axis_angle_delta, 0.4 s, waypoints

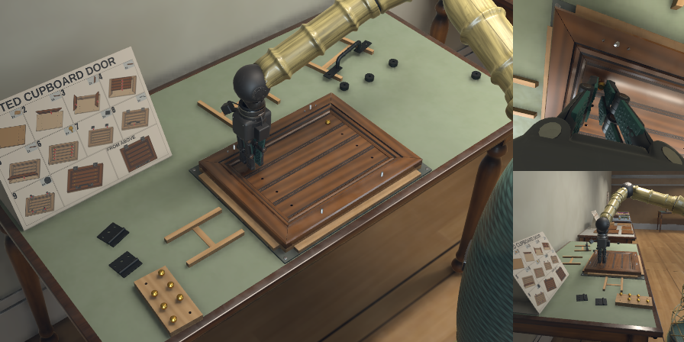R 759 -253 65, 0 1 -100, -46 -89 -1, 13. Base. Camera 200 982 1361, 29 -65 -70, -91 -41 1

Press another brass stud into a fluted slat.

position: 0.0 0.0 -1.0; rotation: -0.98 0.22 -0.01 0.7; gripper: 0.7
base: 0.0 0.0 0.0
